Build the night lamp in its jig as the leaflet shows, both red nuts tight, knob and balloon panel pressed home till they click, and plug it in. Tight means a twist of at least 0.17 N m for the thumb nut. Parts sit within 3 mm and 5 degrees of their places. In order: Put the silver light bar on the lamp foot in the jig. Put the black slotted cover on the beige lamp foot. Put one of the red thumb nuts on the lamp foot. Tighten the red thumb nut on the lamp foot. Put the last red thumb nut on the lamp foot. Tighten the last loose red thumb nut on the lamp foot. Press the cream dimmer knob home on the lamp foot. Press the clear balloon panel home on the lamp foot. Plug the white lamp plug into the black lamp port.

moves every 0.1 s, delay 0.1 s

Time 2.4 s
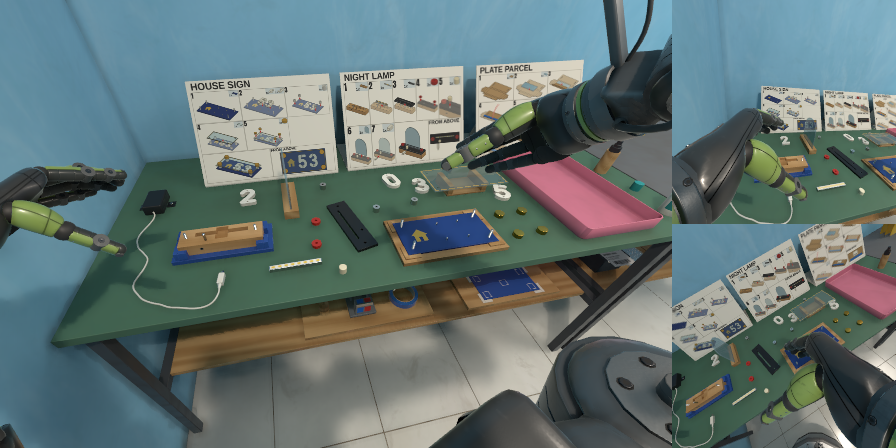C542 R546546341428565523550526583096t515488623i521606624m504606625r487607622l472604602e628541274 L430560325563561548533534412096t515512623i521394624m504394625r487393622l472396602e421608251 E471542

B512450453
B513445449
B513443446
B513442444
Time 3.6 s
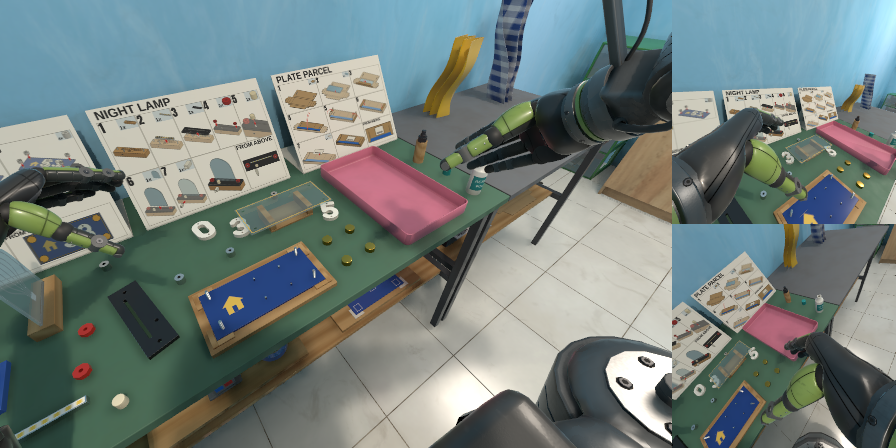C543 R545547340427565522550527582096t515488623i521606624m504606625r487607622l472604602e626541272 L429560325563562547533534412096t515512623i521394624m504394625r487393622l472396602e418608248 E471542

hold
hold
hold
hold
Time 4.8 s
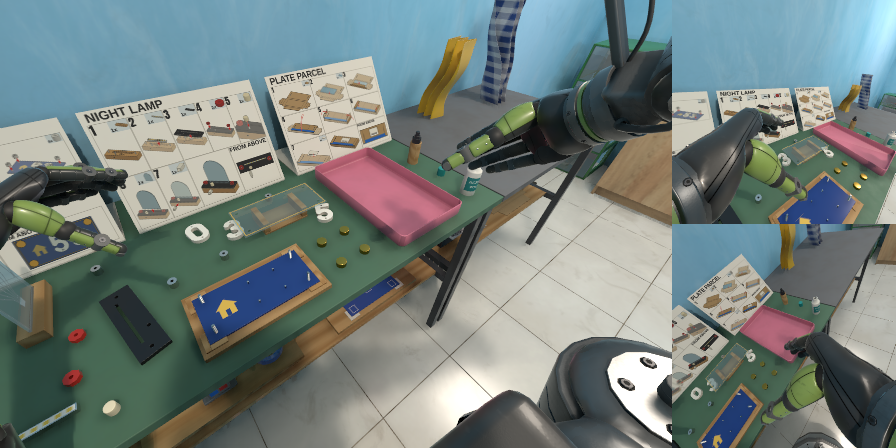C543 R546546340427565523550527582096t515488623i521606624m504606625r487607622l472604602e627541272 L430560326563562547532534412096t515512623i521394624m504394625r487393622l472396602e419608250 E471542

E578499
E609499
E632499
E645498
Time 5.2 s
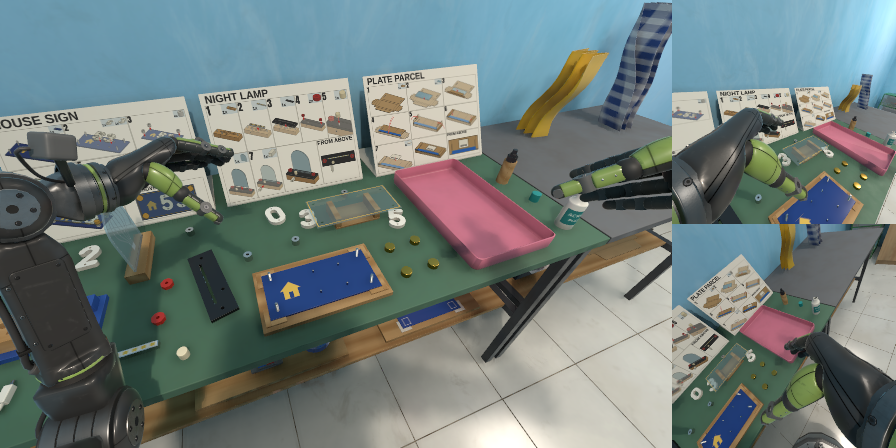C542 R582546319440565547575527560096t515488623i521606624m504606625r487607622l472604602e635541227 L468560345575562522500534406096t515512623i521394624m504394625r487393622l472396602e432608278 E491542

E645498
E634498
E611499
E580499
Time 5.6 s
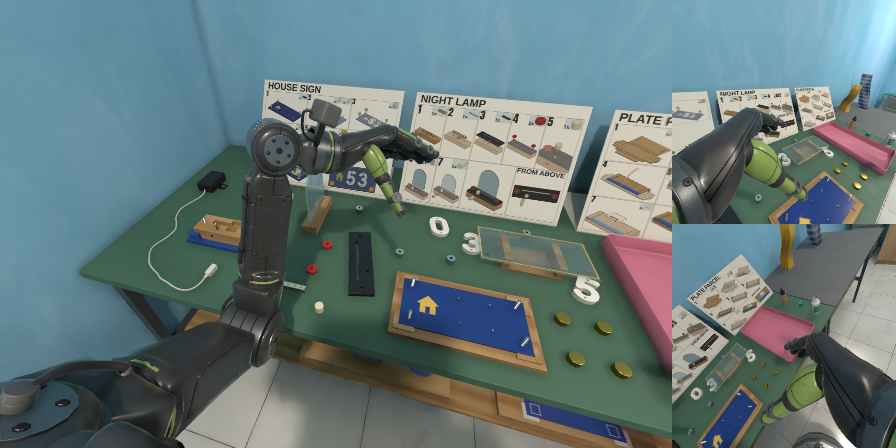C542 R620547258478565573596527505096t515488623i521606624m504606625r487607622l472604602e610542152 L542560345574562474445534424096t515512623i521394624m504394625r487393622l472396602e474608311 E527541

hold
hold
hold
hold
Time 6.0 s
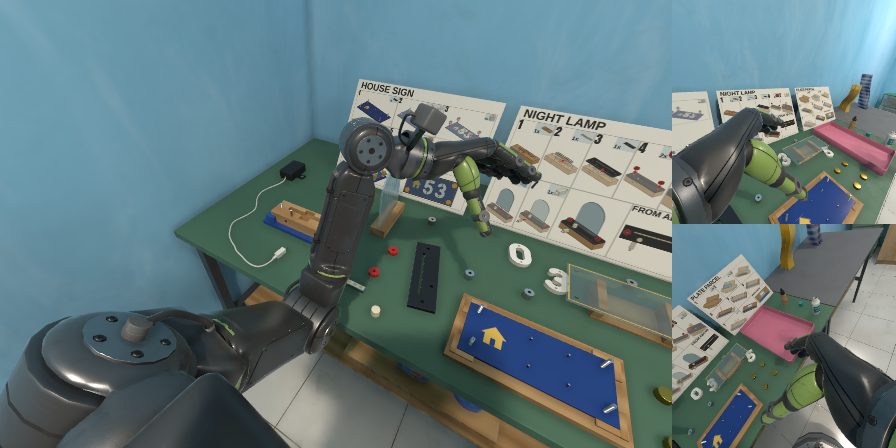C542 R624547233494565576595527485096t515488623i521606624m504606625r487607622l472604602e591542132 L566560335567562460431534437096t515512623i521394624m504394625r487393622l472396602e492608316 E539541

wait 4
Li499500500m500510500r500504501
Li497500500m500534493r500524499l501512505
Li495500500m501555471r501558481l504543504
Li495500500m502550457r502561455l507563481
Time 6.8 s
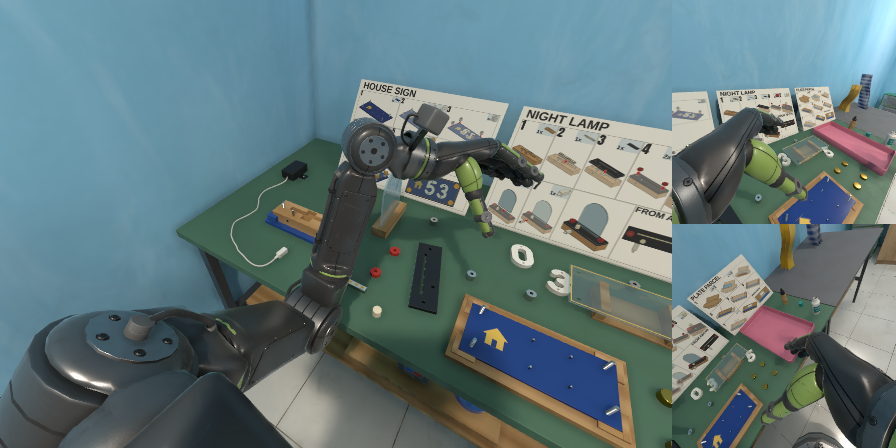C542 R624547232494565576595527484096t515488623i521606624m504606625r487607622l472604602e591542131 L566560334567562459430534437096t515512623i520394624m504406625r487400622l472398603e492608316 E539541

Lm502529460r503540449l506551455
Lm501509478l503524457
Lm501502492
Lm500500495l500500494
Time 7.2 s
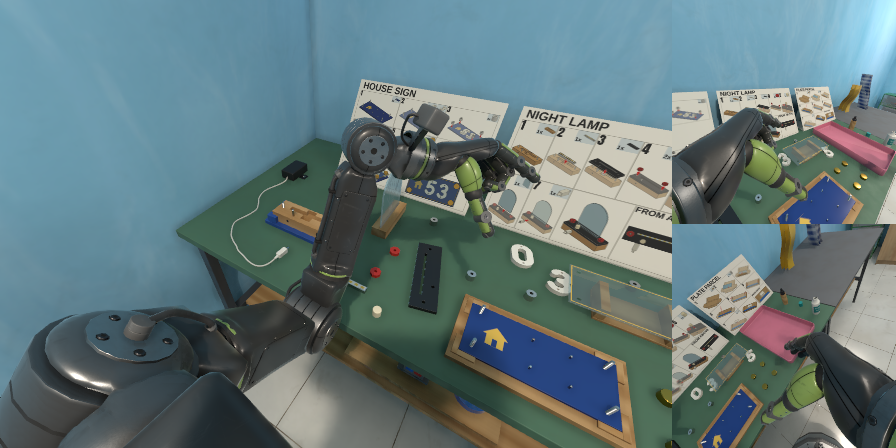C542 R624547232494565576595527484096t515488623i521606624m504606625r487607622l472604602e591542131 L566560334567562459430534437072t515512623i515395624m506456580r490460572l479462568e492608316 E539541

Lm500500496r500500496l500500496
hold
Lr500500498
Lr500500499
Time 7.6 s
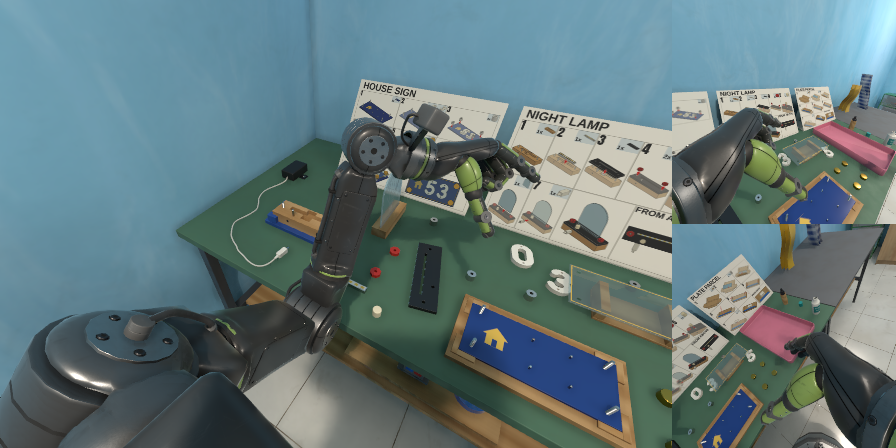C542 R624547232494565576595527484096t515488623i521606624m504606625r487607622l472604602e591542131 L566560334567562459430534437072t515512623i515395624m506456575r490460567l478461561e492608316 E539541

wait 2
L487507504500498502500t500496501i500508501e480503507
L475516508499497504500t500488502i500517502e466508508
L466523512499496505500t500489501i500516501
L461526513499495506500t500487500i500513500
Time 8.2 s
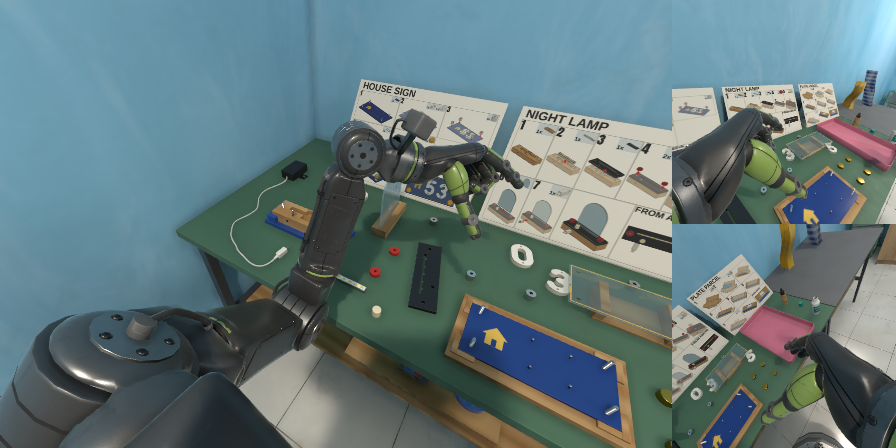C542 R624547232494565576595527485096t515488623i521606624m504606625r487607622l472604602e591542131 L561564336566564461431532435064t515508624i515403625m506456574r490460566l478461560e484610318 E539541

L460527514499494507500t500490500i500512500
L460528514498494507500t500488500i500513500
L459528514498495507500t500487500i500512500
L459528514499495507500t500489500i500512500e469509489
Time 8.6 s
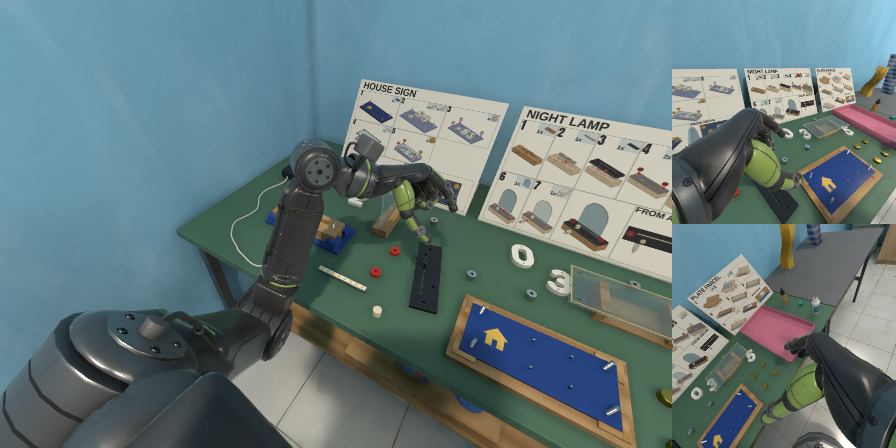C542 R624547232494565576595527485096t515488623i521606624m504606625r487607622l472604602e591542131 L544576342563569465435524428040t515493625i515420625m506456574r490460566l478461560e469615315 E539541

L460528514498494508500t500490500i500510500e471508487
L460528514498494508500t500491500i500505500
L461528514498495507500t500491500i500503500
L460528515498495507500t500498499i500505499
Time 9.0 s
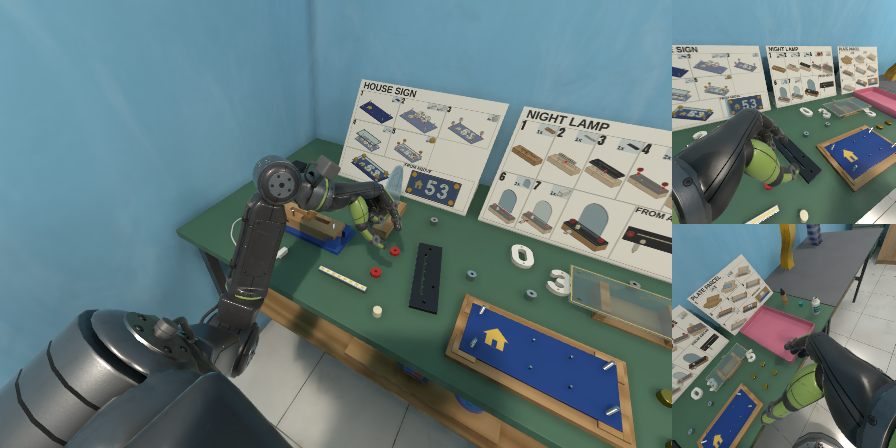C542 R624547232494565576595527485096t515488623i521606624m504606625r487607622l472604602e591542131 L526589348559575469439515422021t515480625i515432625m506456574r490460566l478461560e455619309 E539541

L460528515498494507500t501487497i502517496m500500498r500499498l501499498
L461529514497494507500t500496499i500504499m500500499r500499500l501500499
L463529513497495507500t501485497i502510497m500500498r500499498l501499498
L468530511498495506500t499503501i498490502m500500501r500500501l500500501e486503484
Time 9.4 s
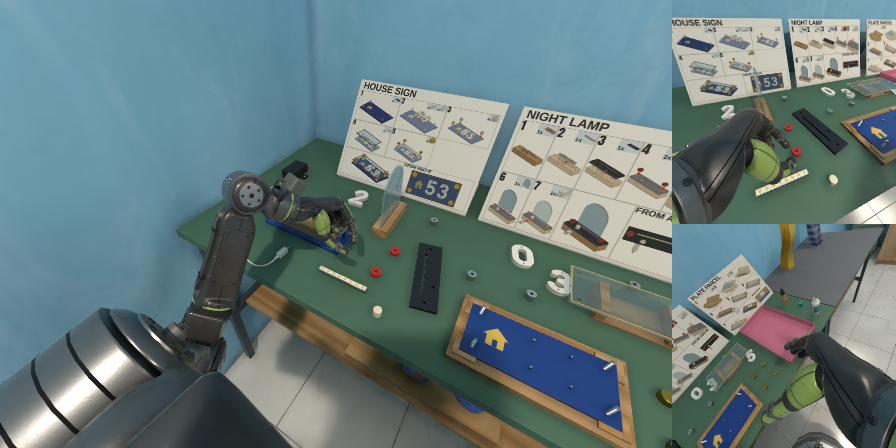C542 R624547232494565576595527485096t515488623i521606624m504606625r487607622l472604602e591542131 L508602354554579470445506417005t516470623i517443623m506456573r490460565l479461559e444620302 E539541

L484530505499496504500
L500526498499498502500t499507502
L504515497
L502505499500500501500
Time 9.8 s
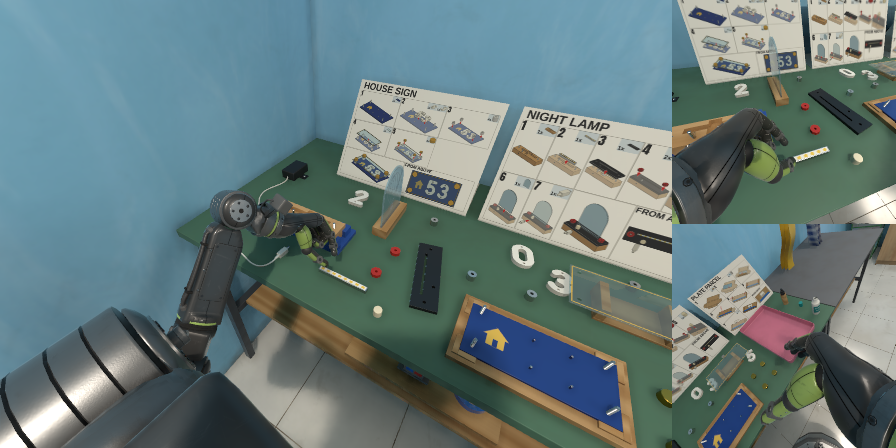C542 R624546232494565576595527484096t515488623i521606624m504606625r487607622l472604602e591542131 L500615356551581471450501414011t515472624i515435625m506456574r490460566l479461560e440623294 E539541

hold
hold
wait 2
L501500501
L502500501
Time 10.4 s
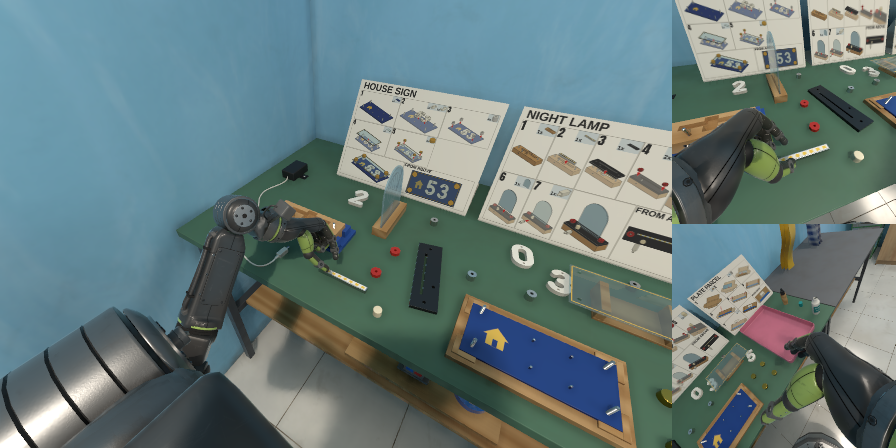C542 R624547232494565576595527484096t515488623i521606624m504606625r487607622l472604602e591542131 L500616356550582471450500414013t515473624i515434625m506456574r490460566l479461560e440623293 E539541

hold
hold
hold
L505507498
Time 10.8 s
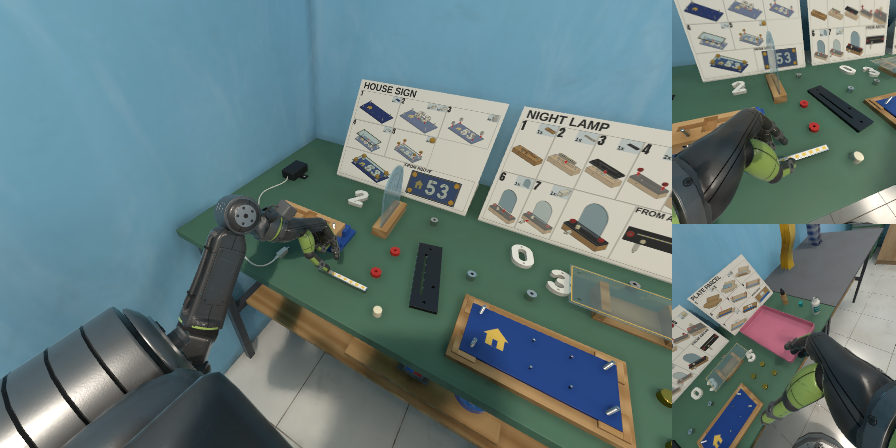C542 R624547232494565576595527484096t515488623i521606624m504606625r487607622l472604602e591542131 L501616356550582471450500414013t515473624i515434625m506456574r490460566l479461560e440623293 E539541

L510514495
L510515494
L509514494
L508512496
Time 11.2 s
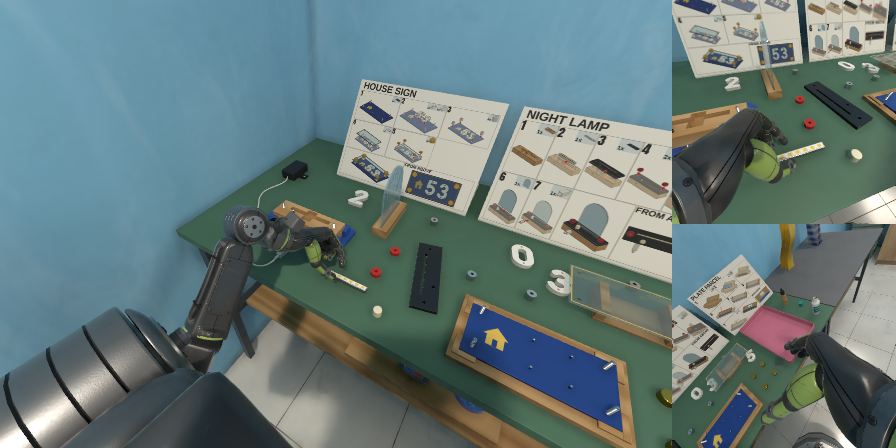C542 R624547232494565576595527484096t515488623i521606624m504606625r487607622l472604602e591542131 L504622353550582471449500414013t515473624i515434625m506456574r490460566l479461560e442625290 E539541

L506510497t500494500i500504500
L503506499
L501502500501500500500
L500501501500500500500t500495500i501504500
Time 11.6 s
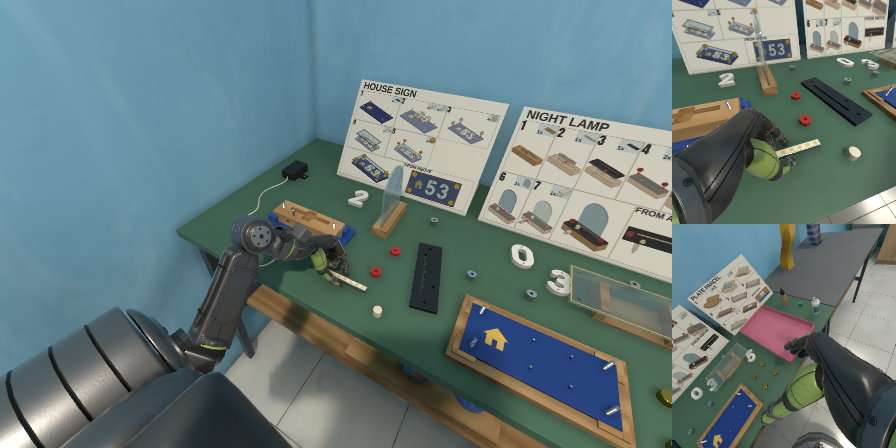C542 R624547232494565576595527484096t515488623i521606624m504606625r487607622l472604602e591542132 L507625352550582471449501414007t515469624i515437625m506456574r490460566l479461560e443626287 E539541

L500501501499499500500i500504500
Lt499496500i500504500
L501501501500500500500t499495500i500504500
Lt499497499i500502499
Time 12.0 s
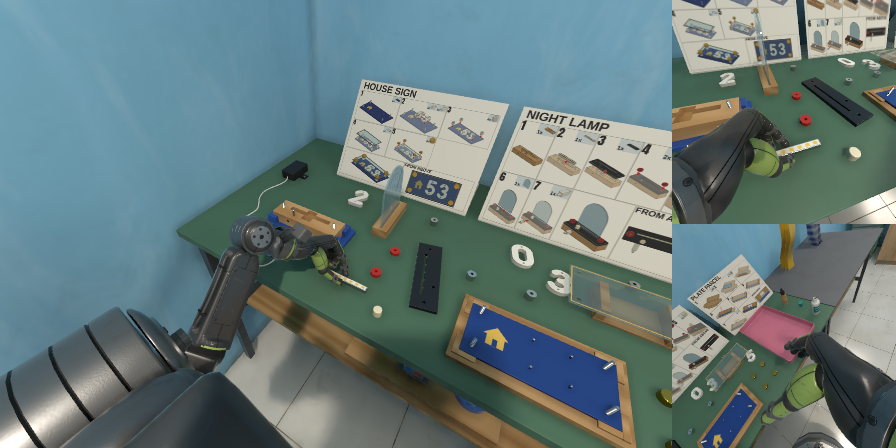C542 R624547232494565576595527485096t515488623i521606624m504606625r487607622l472604602e591542132 L507625352550582471450500413002t516466625i516440626m506456574r490460566l479461560e443626287 E539541

Lt500491497i501508497m500500498r500500499l500500498
Lt501485494i503514494m500500497r500500497
Lt501483493i503516494l501500497
L500500501t500491497i502508498m500500497r500500497
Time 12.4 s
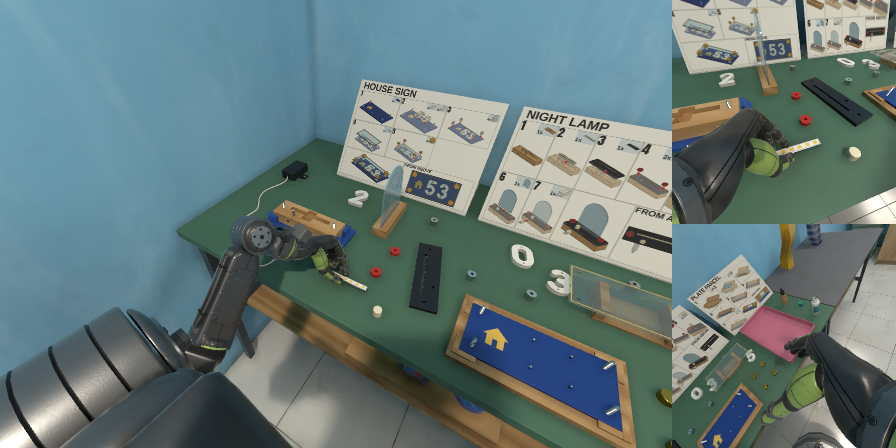C542 R624547232494565576595527485096t515488623i521606624m504606625r487607622l472604602e591542131 L507625352550582471450500413000t516464624i516442625m506456572r490460564l478461558e443626287 E539541

L500495501t499494498i500506498m500500497r500500497l501499497
L500489501m500500497
L498480504m500500497r500500497l500500498
L496473510t501494498m500500497r500500497l500500498
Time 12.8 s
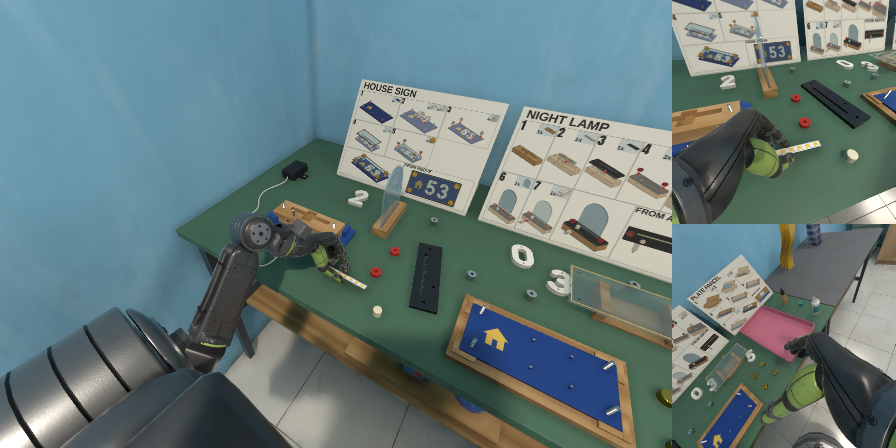C542 R624547232494565576595527484096t515488623i521606624m504606625r487607622l472604602e591542131 L507622352550582471450500413000t515464624i516441625m506456569r490460561l479460555e443626288 E539541

L491469523500501500500e501488533
L485470535m500500497r499499498l500499498
L481476542
L479483546
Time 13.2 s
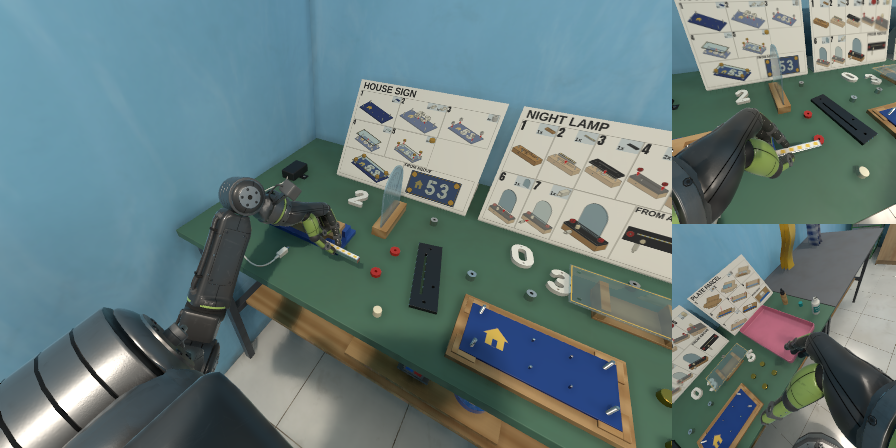C542 R624547232494565576595527485096t515488623i521606624m504606625r487607622l472604602e591542131 L501609363550582471449500414001t516464624i516442625m507456565r490459558l479460553e442620301 E539541

L478491548t501492498i501507498m500499499r500499499l500499499
L478498548500501500500t501490497i501509497m500499499
L479501548t502489497i502510497r500499499
L480503546501500500500t502488496i502512496m500500499r500499499
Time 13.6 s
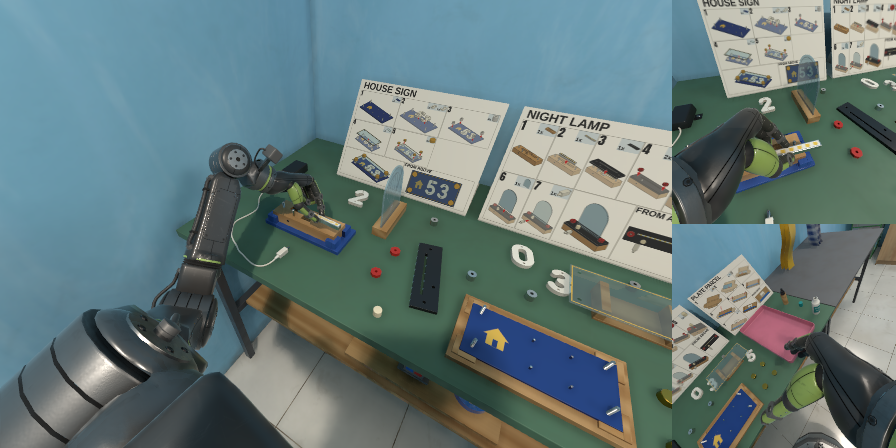C542 R624546232494565576595527485096t515488623i521606624m504606625r487607622l472604602e591542131 L491606384549581470448499415001t516464624i516441625m507455564r490458557l478458552e440610316 E539541

L486513532t502486495i503514495l500500499
L493520517t501485495i502516494r500499499
L497515507
Lt502485495
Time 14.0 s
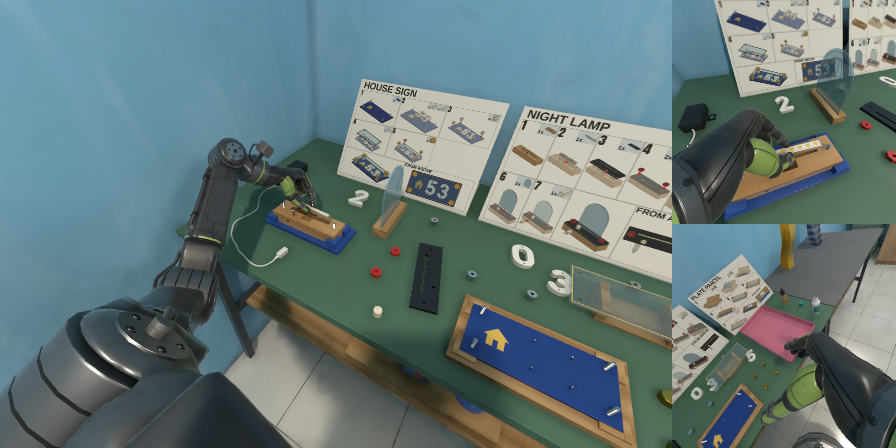C542 R624546232494565576595527484096t515488623i521606624m504606625r487607622l472604602e591542131 L486612396550581470448500415000t516463624i516442625m507455563r490457556l478458551e440603322 E539541

Lt502487496i502513496
Lt501492498i501507498
Lt501494498i501506498
hold
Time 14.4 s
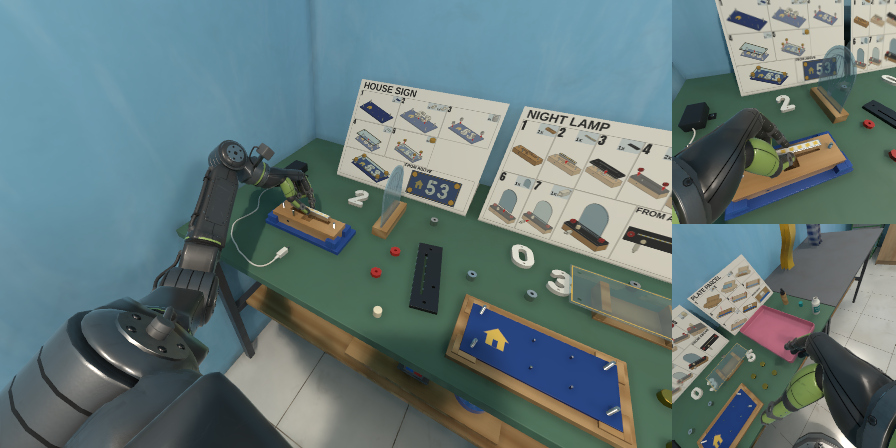C542 R624546232494565576595527484096t515488623i521606624m504606625r487607622l472604602e591542131 L485612396549582470448500414000t516464624i516441625m507455563r490457556l478458551e440603322 E539541

L500501500501499500500l501500501
L499503499502498500500r500500501
L498504499502498500500
L499504499
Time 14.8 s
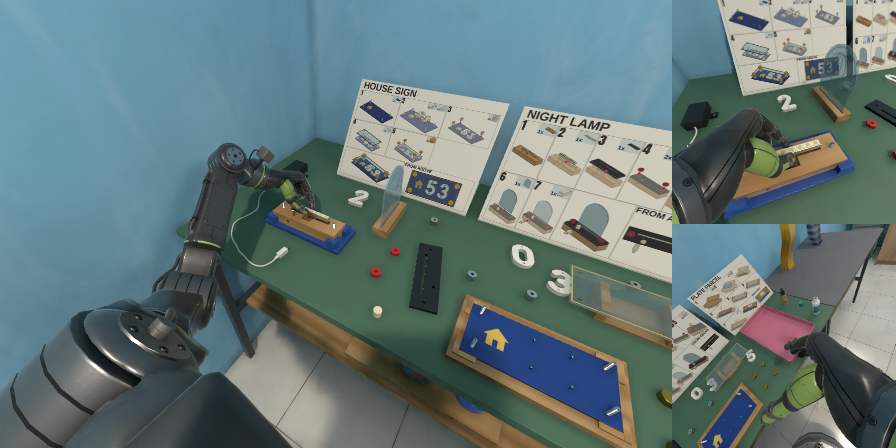C542 R624546232494565576595527484096t515488623i521606624m504606625r487607622l472604602e591542131 L485613396550582473450502413001t516464624i516441625m507455563r490457556l478458551e440605321 E539541

L501504499
L503503499
hold
L501501500500500499500
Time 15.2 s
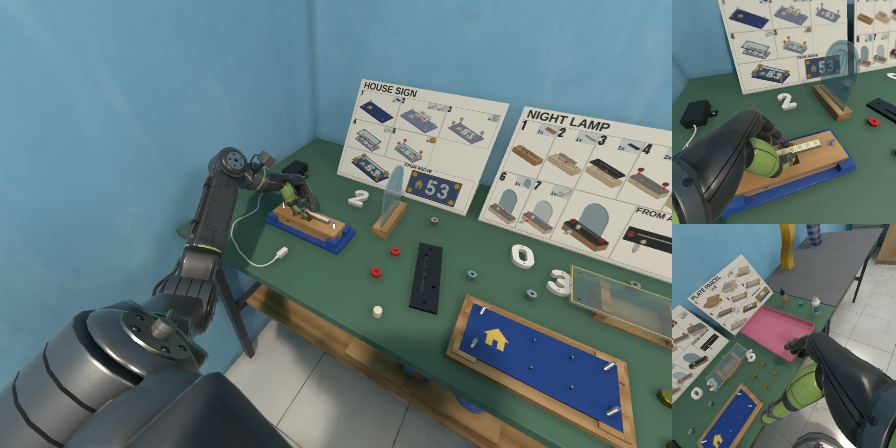C542 R624546232494565576595527484096t515488623i521606624m504606625r487607622l472604602e591542131 L485615396550582473450502413001t516464624i516441625m507455563r490457557l479458552e440606320 E539541

hold
L500501500499500499500
L499501500499500498500
L499502501
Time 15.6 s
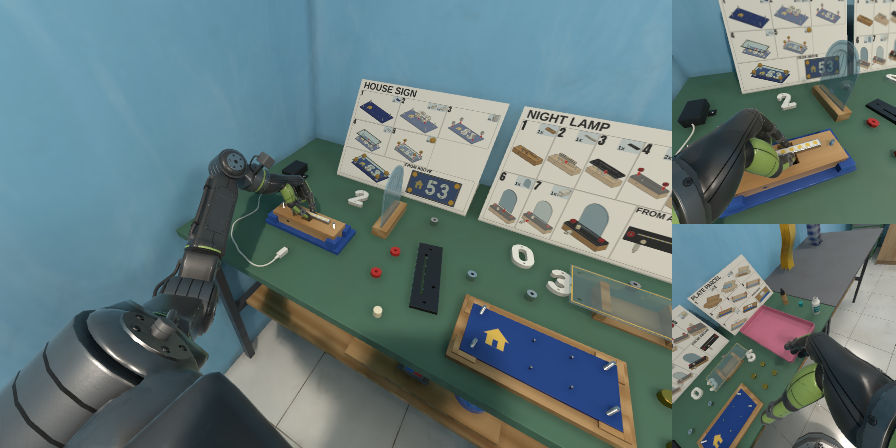C542 R624546232494565576595527484096t515488623i521606624m504606625r487607622l472604602e591542131 L486616396551582473450502413001t516464624i516441625m507455563r490457557l479458552e440606320 E539541

hold
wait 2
Lt501495499i501505499
Lt500498500i500502500
Lt500501500i500499500
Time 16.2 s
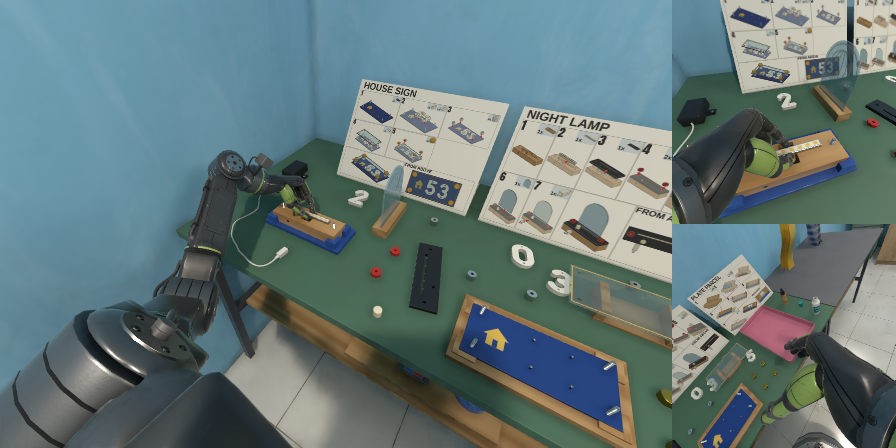C542 R624546232494565576595527484096t515488623i521606624m504606625r487607622l472604602e591542131 L485616396552581473450503413001t516465624i516442625m507455563r490457557l479458552e440606319 E539541

Lt500503500i499496500
Lt500504500i499495500
hold
Lt500502500
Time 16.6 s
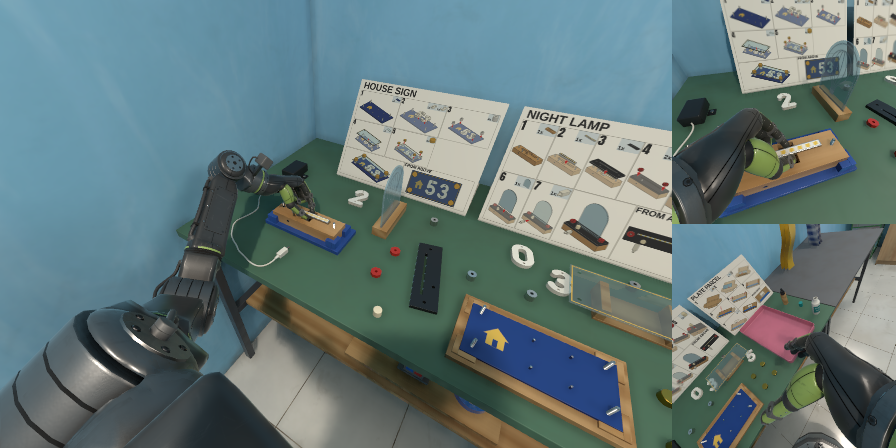C542 R624546232494565576595527484096t515488623i521606624m504606625r487607622l472604602e591542131 L485616396552581473450503413004t516467624i516441625m507455563r490457557l479458552e440606320 E539541

Lt500503500i499495501
Li499494501
Li499493501
Lt500504500
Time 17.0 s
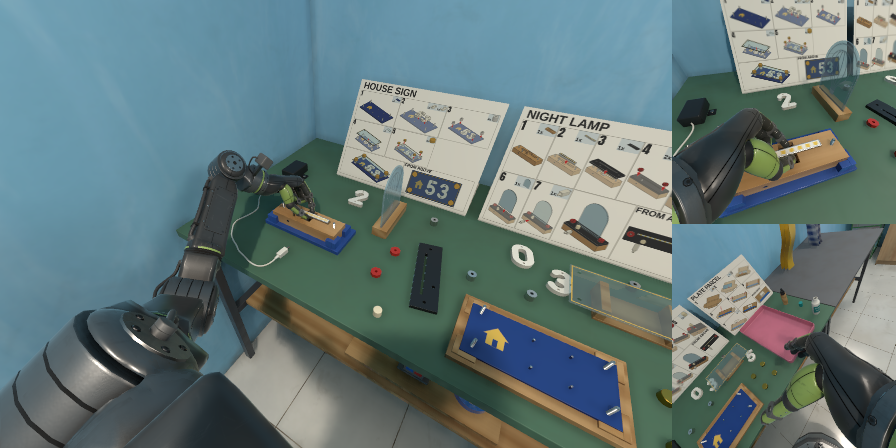C542 R624546232494565576595527484096t515488623i521606624m504606625r487607622l472604602e591542131 L485616396552581473450503413005t516467624i516441624m507455563r490457557l479458552e440606320 E539541

Li499492501
Li499492501
Lt500505501i499491501
Li499491502
L500498501499500500500t499502501i499495501m500501511r500503509l500503508
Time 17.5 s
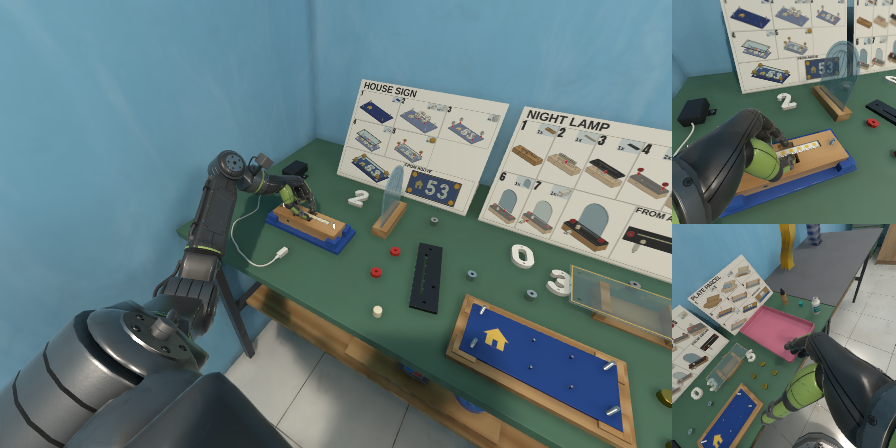C542 R624546232494565576595527484096t515488623i521606624m504606625r487607622l472604602e591542131 L485616396552581473450503413005t516467623i516439624m507455563r490457557l479458552e440606320 E539541

L495490503t499497500i500501500m500501510r500502508l500502507
L491482506t500490498i501508498m500501505r500501503l500501503
L489476507t501488497i502512497m500500497r500500497l501499498
L489475506t499505501i499497501m499500502r500500502l500500502
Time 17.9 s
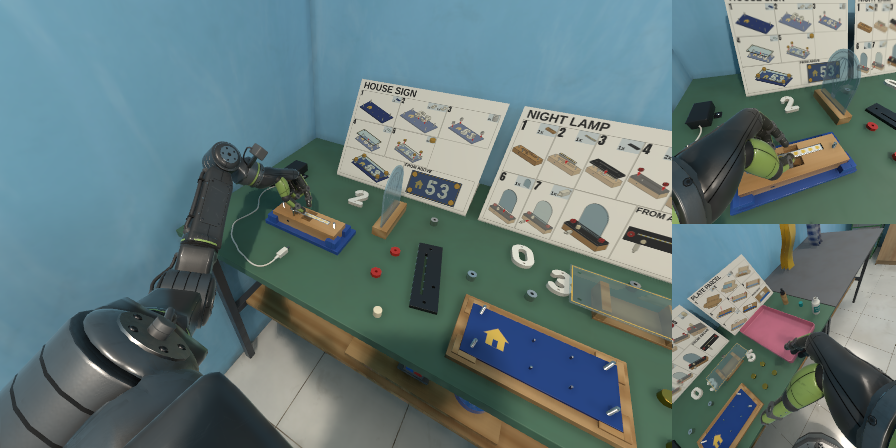C542 R624546232494565576595527484096t515488623i521606624m504606625r487607622l472604602e591542131 L482611398552581472450502413000t516463623i516442623m507456571r490459563l478460557e439604321 E539541

L493484503m500500502r500500502l500500502
L498495501i498491503r500500502
Lm500500502r500500502l501500501
hold
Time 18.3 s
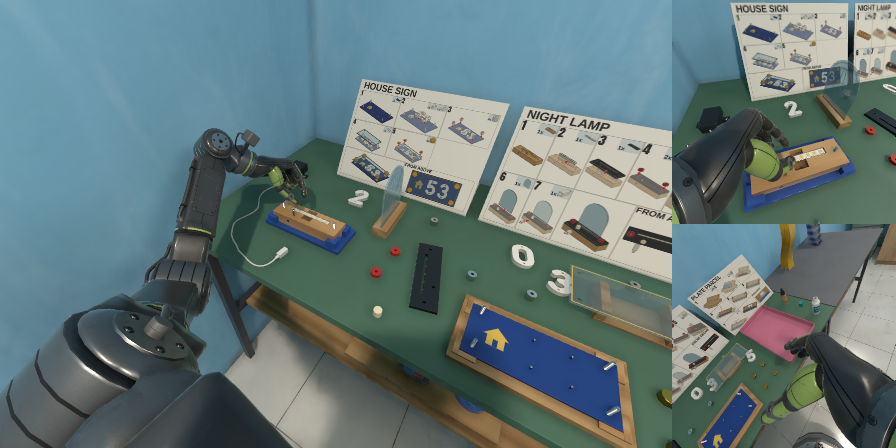C542 R624546232494565576595527484096t515488623i521606624m504606625r487607622l472604602e591542131 L480605399552581472450502413007t515469624i515437625m507457572r490459564l478460558e438600324 E539541

L500499500
Lt500505501i500494501m500500504
Lt500517502i500482502m499497520
Lt500528502i505469501m498477542
Lt501536498i505471499m498448546
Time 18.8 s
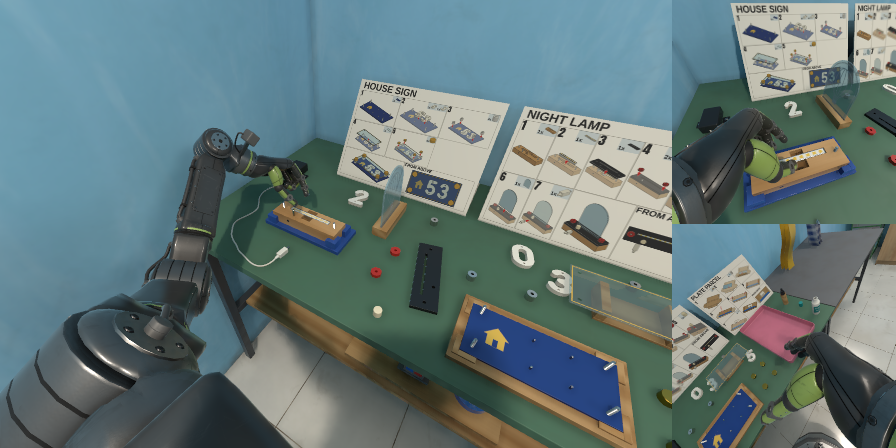C542 R624546232494565576595527484096t515488623i521606624m504606625r487607622l472604602e591542131 L480605399552581472450502413024t515479626i515424627m506457586r490460566l479461559e438600324 E539541

Li507477497m500442531
Lt500516497i505487497m502458511
Lm502480500
hold
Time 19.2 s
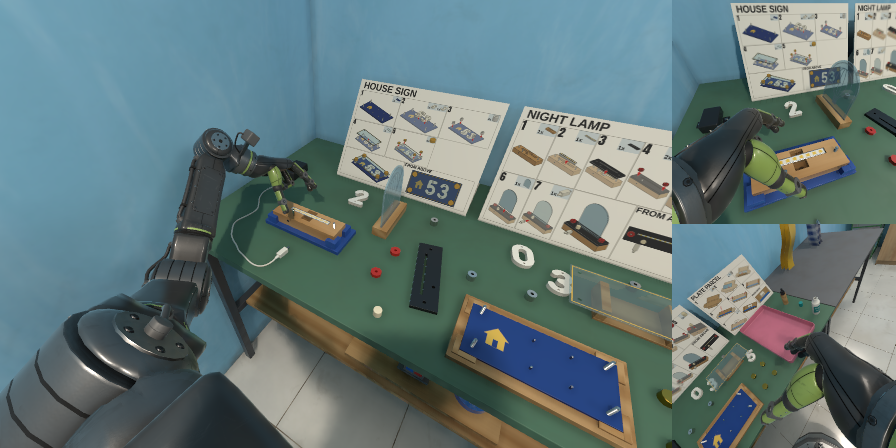C542 R624546232494565576595527484096t515488623i521606624m504606625r487607622l472604602e591542131 L480605399552581472450502413096t515511623i523395625m506398626r490460566l479461559e438600324 E539541

hold
Le490496499
L501499501e476489497
Le470483496
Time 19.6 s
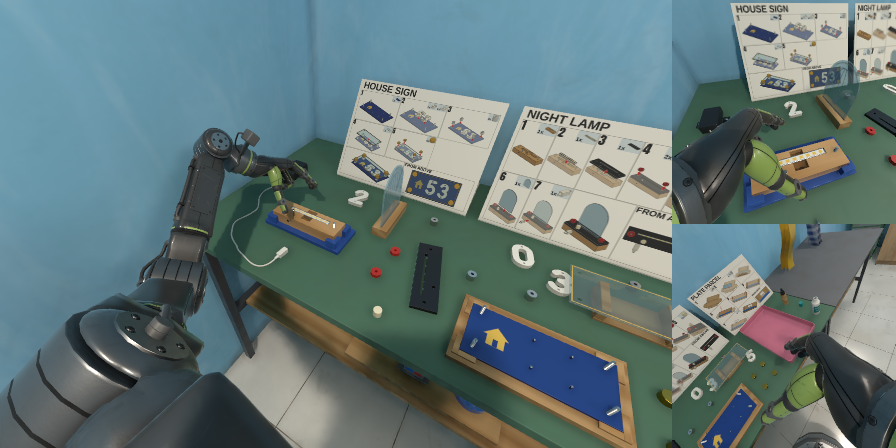C542 R624546232494565576595527484096t515488623i521606624m504606625r487607622l472604602e591542131 L480605399552581472450502413096t515512623i523394624m506394625r490460566l479461559e436599324 E539541

L500499500e471481496
L501499499e473479497
Le475476498
L501498500t500496501i500502501m500503500e478474499
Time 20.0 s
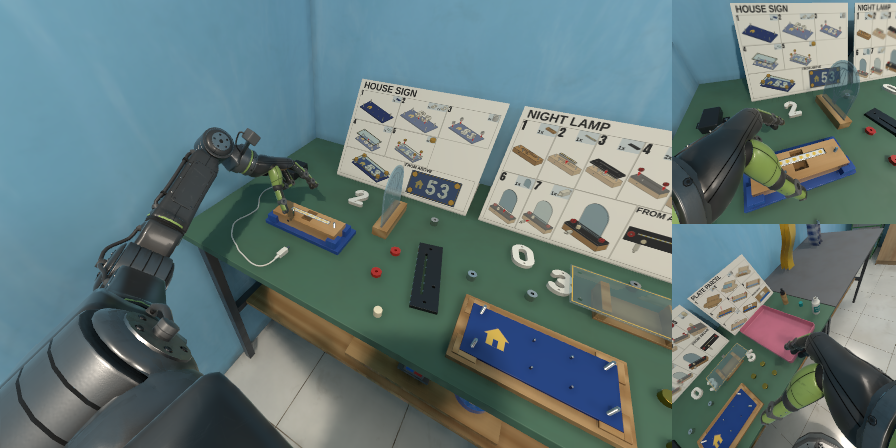C542 R624546232494565576595527484096t515488623i521606624m504606625r487607622l472604602e591542131 L480605399552581472450502413096t515512623i523394624m506394625r490460566l479461559e424591323 E539541

L506499497501496501500t500483501i500512501m500512500e480481495
L513500492501491503500m500512500e482489491
L520500487500486504500t500487500i500512500m500512500
L525499484501483505500i500503500m500505500
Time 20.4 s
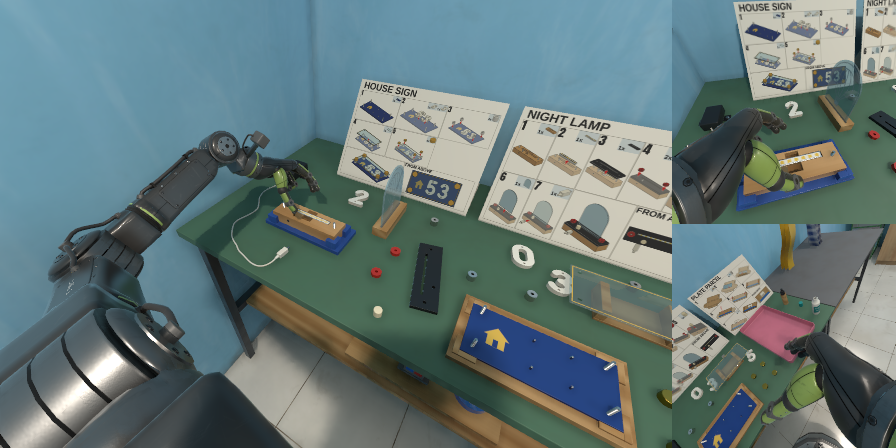C542 R624546232494565576595527484096t515488623i521606624m504606625r487607622l472604602e591542131 L484606397552583478459501409076t515497624i523406626m506405625r490460566l479461559e415582320 E539541

L527499482501483505500i500505500m500505500
L528499482501483505500i500504500m500504500
L528499483500482505500m500504500e507504505
L527500483500482505500e518515509
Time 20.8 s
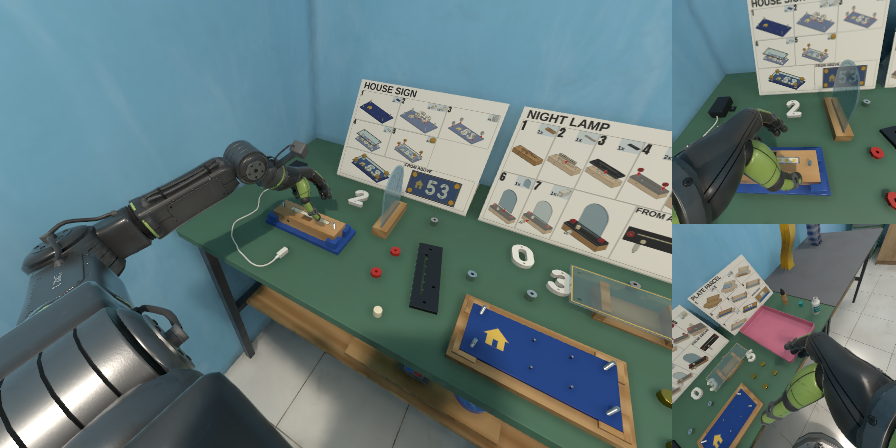C542 R624546232494565576595527484096t515488623i521606624m504606625r487607622l472604602e591542131 L495606390549587492484501401068t515494624i523412625m506411625r490460566l479461559e411578319 E539541

L527501483500481506500
L527500484500481506500
L527499485499482506500
L527500484498482506500
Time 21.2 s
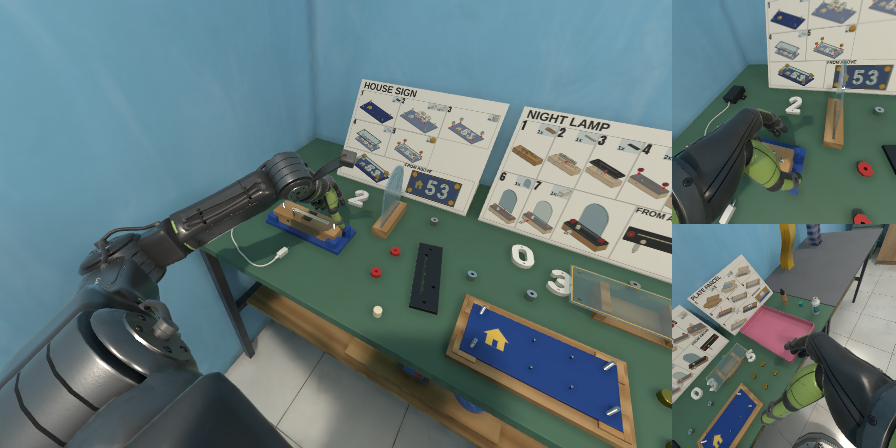C542 R624546232494565576595527484096t515488623i521606624m504606625r487607622l472604602e591542131 L505606384543590504509500400067t515494624i523412625m506412625r490460566l479461559e421586323 E539541

L527500484498482506500
L527501484498482505500
L525501486497484505500
L522500487497486505500
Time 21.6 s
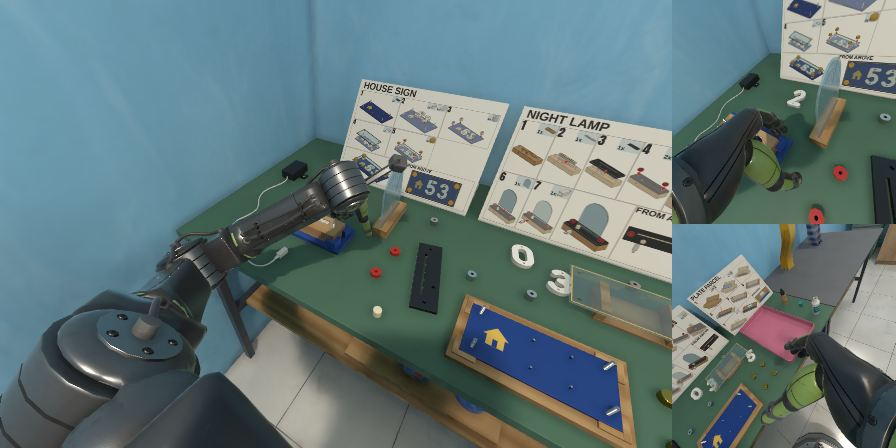C542 R624547232494565576595527484096t515488623i521606624m504606625r487607622l472604602e591542131 L518606376532594513539500408067t515494624i523412625m506412625r490460566l479461559e442595330 E539541

L521500487498488504500e529481517
L520500488498489503500e514453528
L515500491497489503500e512444527
L513501492497490503500e515449520
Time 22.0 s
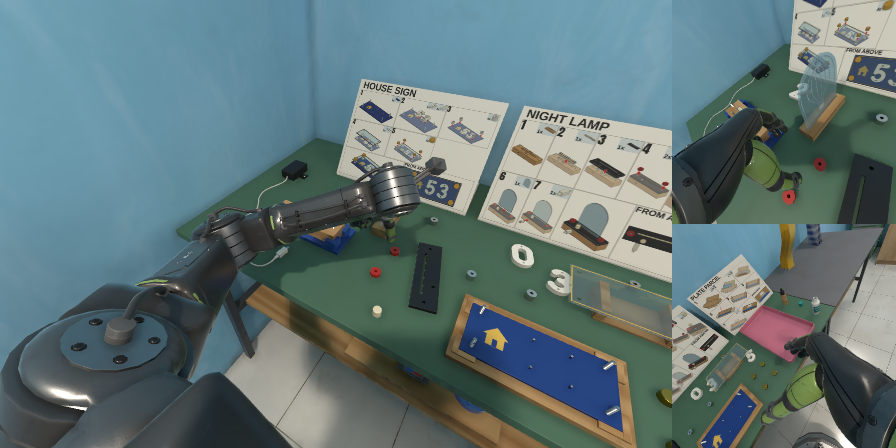C542 R624546232494565576595527484096t515488623i521606624m504606625r487607622l472604602e591542131 L527606371524596516556500417067t515494624i523412625m506412625r490460566l479461559e456586338 E539541

L516501490496489503500e526455514
L521501486495485503500e536454510
L525500484495483504500e546457504
L526499485495482504500e550466497
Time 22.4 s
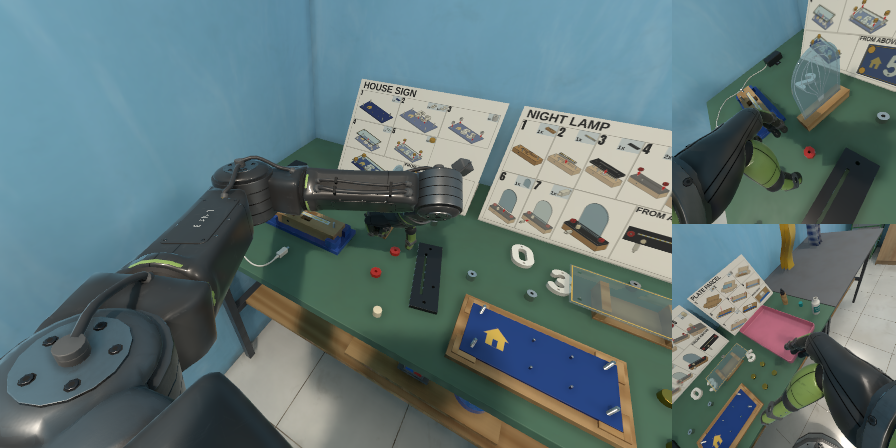C542 R624546232494565576595527484096t515488623i521606624m504606625r487607622l472604602e591542131 L535607366516597515572499430067t515494624i523412625m506412625r490460566l479461559e468565345 E539541

L526499485495482504500e549474492
L525500484495482504500e547479489
L525501484494483503500e544485484
L525502485494483503500e541490482
